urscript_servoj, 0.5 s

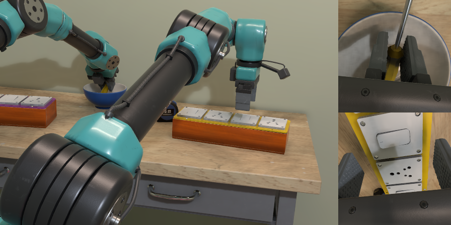R joints -13 72 33 -20 80 -85, 847 -123 123, 0 0 -100, -98 -22 0, 91. L joints 8 63 57 -45 26 -147, 912 413 70, 57 13 -81, 23 -97 1, 19. Camera -400 -595 506, 82 48 -31, 51 -86 3
servoj([-0.2197, 1.2623, 0.5792, -0.3489, 1.3899, -1.4913]) # right
rq_move(9) # right
servoj([0.1435, 1.0909, 0.9993, -0.7798, 0.4583, -2.5618]) # left
rq_move(202) # left

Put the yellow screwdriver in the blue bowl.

servoj([0.1490, 1.1028, 1.0034, -0.7986, 0.4437, -2.5435]) # left
rq_move(252) # left
